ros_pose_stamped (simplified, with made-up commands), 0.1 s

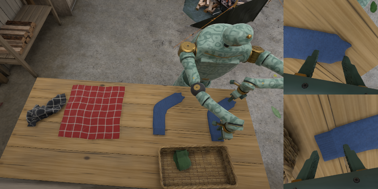R 670 -8 840, 1 0 -100, -100 5 -1, 54. L 397 136 840, 1 0 -100, -51 86 0, 51. Base. Camera 982 -516 1900, -48 -2 -88, -6 100 1
right_pose: {position: {x: 0.6696, y: -0.0076, z: 0.8399}, orientation: {x: -0.689, y: 0.725, z: -0.002, w: 0.005}}
right_gripper: {position: 0.0537}
left_pose: {position: {x: 0.3975, y: 0.1357, z: 0.8400}, orientation: {x: -0.265, y: 0.964, z: 0.000, w: 0.003}}
left_gripper: {position: 0.0514}
base: {forward: 0.0000, left: 0.0000, turn_left: 0.000}

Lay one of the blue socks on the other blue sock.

right_pose: {position: {x: 0.6673, y: -0.0003, z: 0.8357}, orientation: {x: -0.709, y: 0.706, z: -0.002, w: -0.002}}
left_pose: {position: {x: 0.3977, y: 0.1362, z: 0.8365}, orientation: {x: -0.272, y: 0.962, z: -0.001, w: 0.003}}
base: {forward: 0.0000, left: 0.0001, turn_left: 0.000}
